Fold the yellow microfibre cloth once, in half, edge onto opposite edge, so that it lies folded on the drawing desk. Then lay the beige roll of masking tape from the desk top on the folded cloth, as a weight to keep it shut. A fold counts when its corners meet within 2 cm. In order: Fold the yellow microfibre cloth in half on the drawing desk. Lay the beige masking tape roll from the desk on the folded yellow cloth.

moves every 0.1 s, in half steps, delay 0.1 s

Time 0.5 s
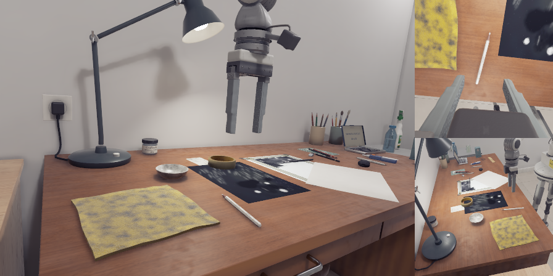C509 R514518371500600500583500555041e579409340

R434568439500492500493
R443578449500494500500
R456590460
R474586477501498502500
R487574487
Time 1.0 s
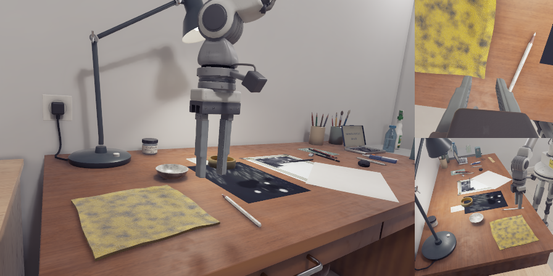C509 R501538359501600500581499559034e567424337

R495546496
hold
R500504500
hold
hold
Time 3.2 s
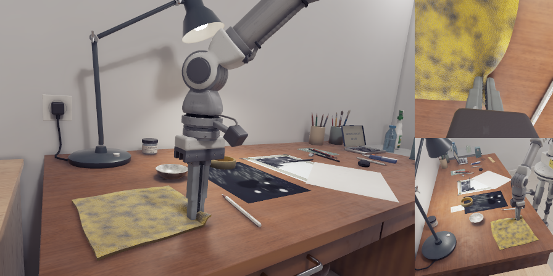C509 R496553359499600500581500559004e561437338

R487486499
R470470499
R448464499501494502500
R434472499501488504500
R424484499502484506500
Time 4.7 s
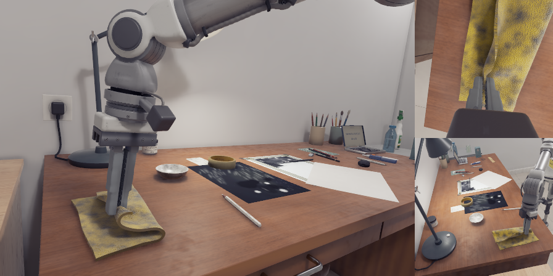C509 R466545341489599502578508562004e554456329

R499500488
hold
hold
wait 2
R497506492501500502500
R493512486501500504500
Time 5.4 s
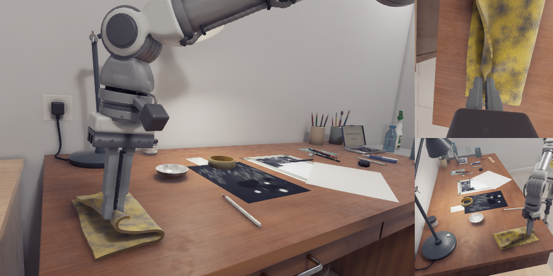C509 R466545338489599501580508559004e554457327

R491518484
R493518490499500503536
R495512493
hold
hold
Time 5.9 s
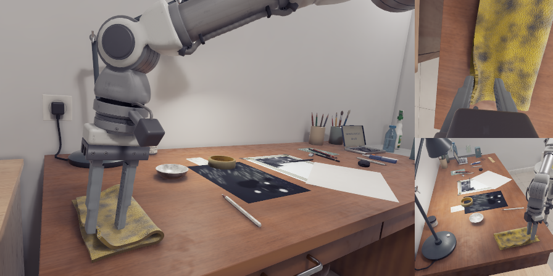C509 R465548336487599501580509559036e554459326

R497500499499500503500
R485502489500500507500
R472500480501500512500
R469480475501500512500
R474458484500502510500
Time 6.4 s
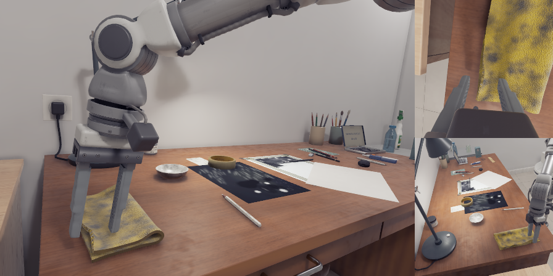C509 R461548333481598501579514559040e553459324

R482446488500500507500
R487454492501500504500
R494474495
hold
hold
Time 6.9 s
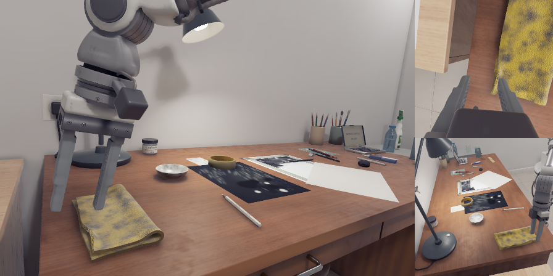C509 R458538331478598502579517559040e554454323

R500500500
hold
R507498514
R520498540502502499500
R535496568502506499500
R546496588503508498500
R554496599503508498500
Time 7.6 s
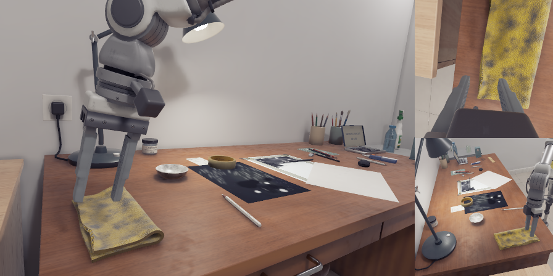C509 R462538340478598503581516557040e555448326

R555498601505508497500
R556498602505508497500
R553498602504508495500
R554500604502508496500
R553500602503508498500
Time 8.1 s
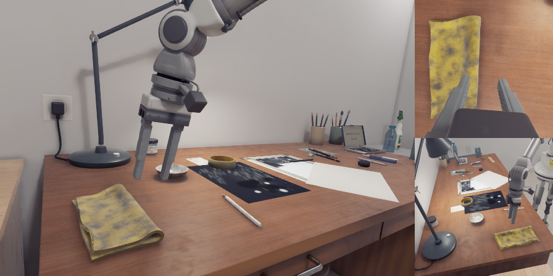C509 R477537368482598508585512551040e561436339

R554500604505508497500
R554498604505508497500
R554502599505508497500
R555500601505508497500
R553500602505508497500
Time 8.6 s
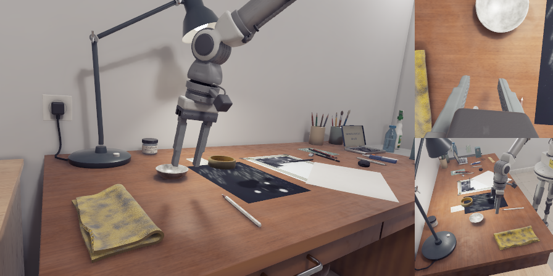C509 R491538394485598513589508545040e566433351

R553500602503508498500
R553500602503508498500
R554500604503508498500
R555500601505508497500
R555500601504508495500
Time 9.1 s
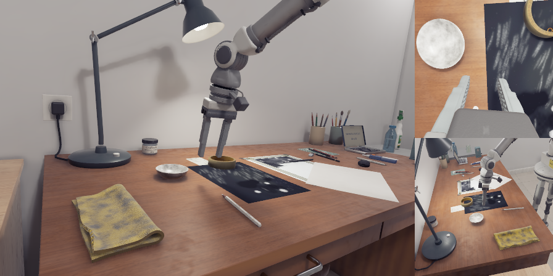C509 R505537420488598517592504539040e572435363

R553500602504508495500
R553502602503508498500
R555508601503506498500
R554514599503506498500
R546520588
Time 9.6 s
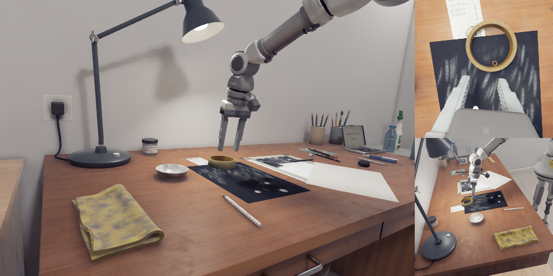C509 R518539446492598520594501534040e577443376

R536520570503502501500
R522514543503502501500
R510506518
hold
hold
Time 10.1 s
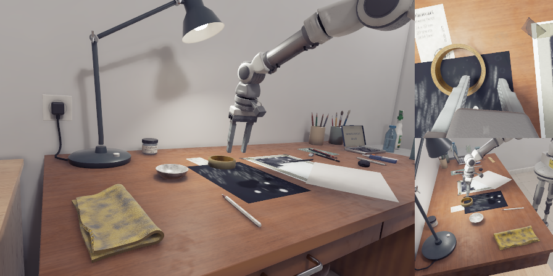C509 R524542456493597521595500532040e580450381

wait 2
R500500500
R498510504
R497524507
R496536508
R496536508
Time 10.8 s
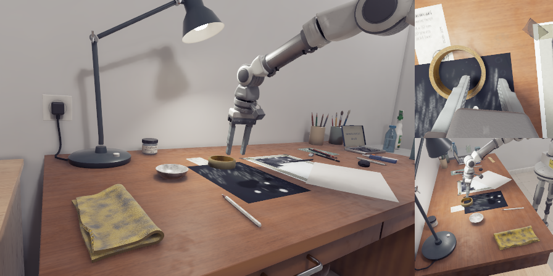C509 R523546457493597521595500532040e580454382

R497532507
R497530507
R499522506
hold
hold
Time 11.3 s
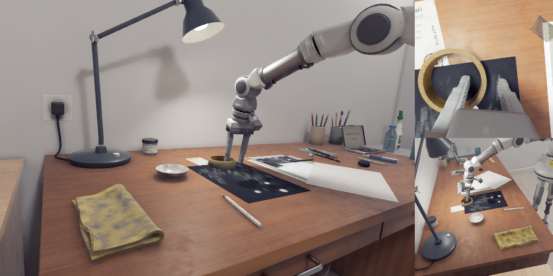C509 R523552458493597521595500532040e580461383

hold
R500500500500500500460
hold
hold
hold
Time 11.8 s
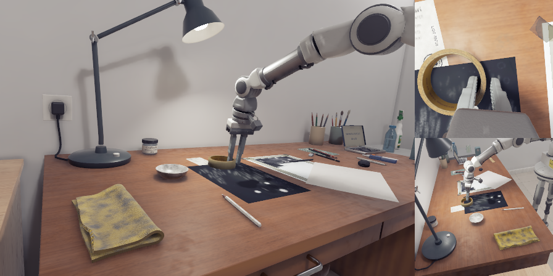C509 R523552458493597521595500532008e580461383

hold
hold
R499488498
R497468495
R495452493
R495452493
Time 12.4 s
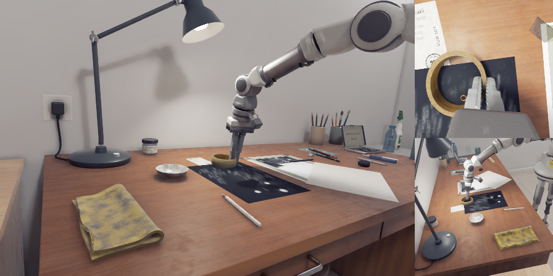C509 R522548457493597522595500532006e580457382

R497464495
hold
hold
hold
R500500500
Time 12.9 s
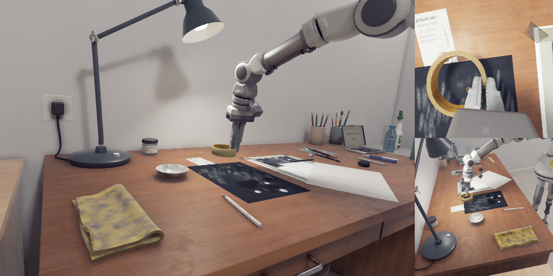C509 R522542457493597521595500532006e580454382

R499498496
R487492475
R473484450
R461480425
R455484410
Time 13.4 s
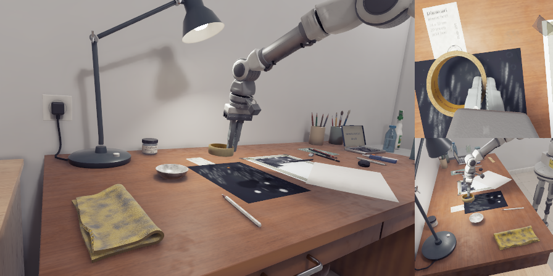C509 R517539448493597522595500532006e577447376

R449490401
R447496398
R448500400
R449498397
R450500399
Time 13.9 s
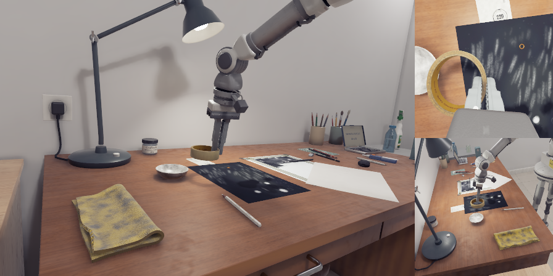C509 R505538425493597522595500532006e571439364

R447500398
R446500401
R448500400
R447500398
R447500398
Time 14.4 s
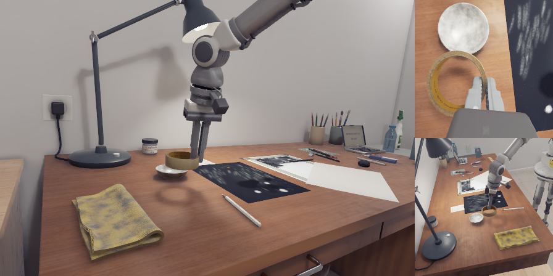C509 R492538399493597522595500532006e564438349

R448500400
R448500400
R448500400
R447502398
R450508403
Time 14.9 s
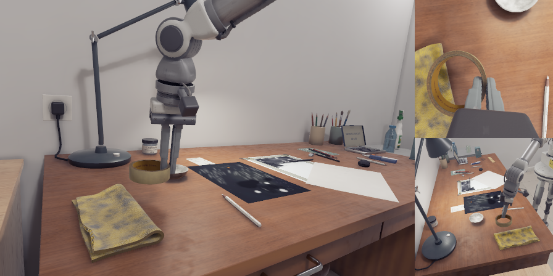C509 R478538371493597522595500532006e557444333

R454520412
R469538437
R484550470
R493546490
R498534497
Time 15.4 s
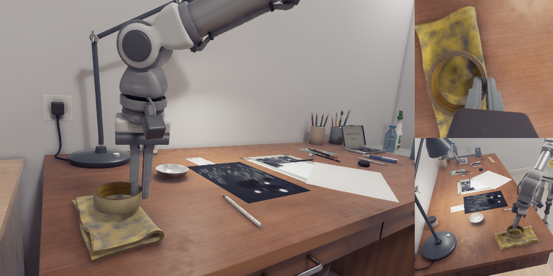C509 R471547358493597522595500532006e554456327

R500516500
R501506502
hold
hold
hold
R500500500500500500534
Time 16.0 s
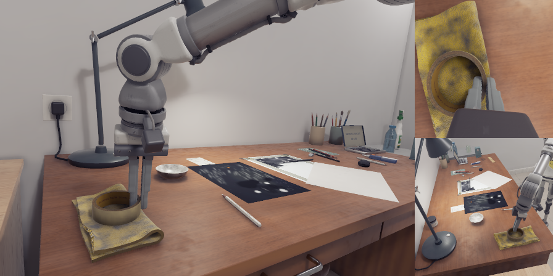C509 R471549358493597521595500532006e554457327

hold
hold
hold
hold
hold
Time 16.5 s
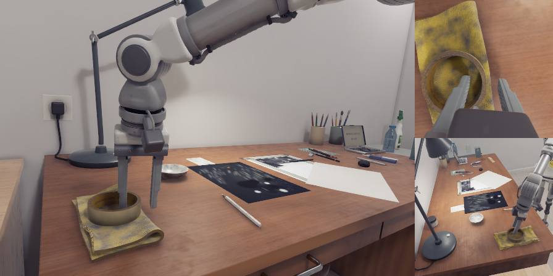C509 R471549358493597521595500532040e554457327

R502484496
R503454491
R517424486
R542412483
R566412484e542368466
R583418487e553370468
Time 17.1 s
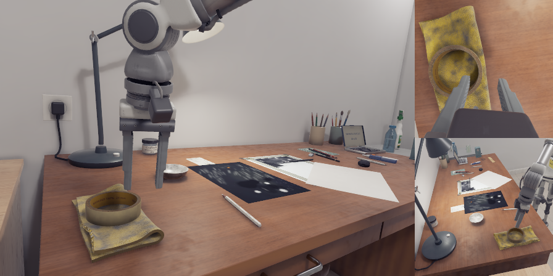C509 R477534355492597521595500532040e559435322

R584432491e555390477
R571448495e549416486
R545468495e532450490
R520486498
hold
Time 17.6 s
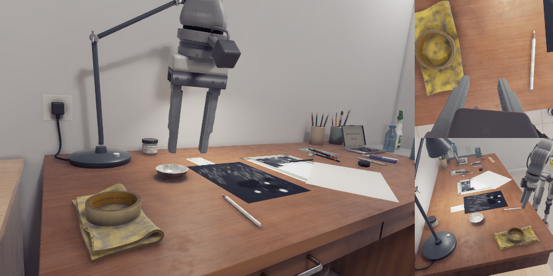C509 R492521353492597521595501532040e569417319

R500502500
hold
hold
hold
hold
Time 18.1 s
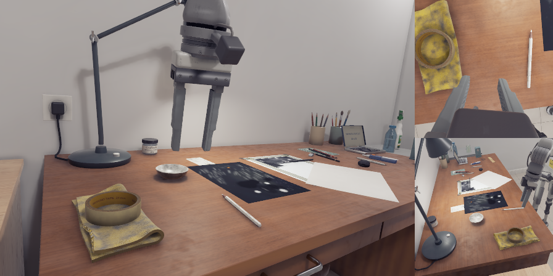C509 R493520353493597521595500532040e569417318

hold
hold
hold
hold
hold
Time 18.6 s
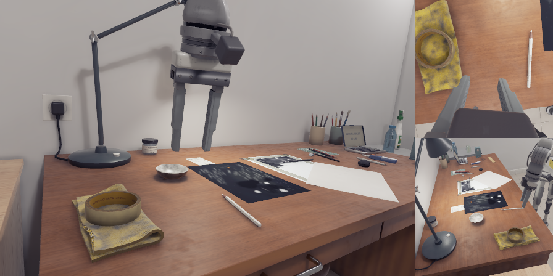C509 R493520353493597521595500532040e569417318

done
